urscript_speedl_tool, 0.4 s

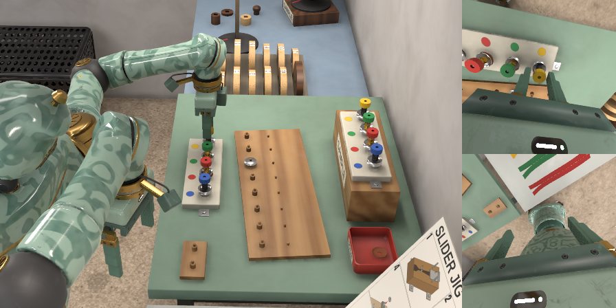R -157 783 780, 0 100 0, -32 0 -95, 110. L -50 943 1330, 0 100 0, 8 0 100, 33. Base. Camera 1014, 0 61 79, 100 -1 0

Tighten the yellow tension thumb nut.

speedl(in_tool([0.000, 0.000, 0.000, 0.00, 0.00, 0.00]), a=5) # right
rq_move(0) # right
speedl(in_tool([0.000, 0.001, -0.001, 0.00, 0.00, -2.06]), a=5) # left
rq_move(179) # left
set_base([0.000, 0.000, 0.000])
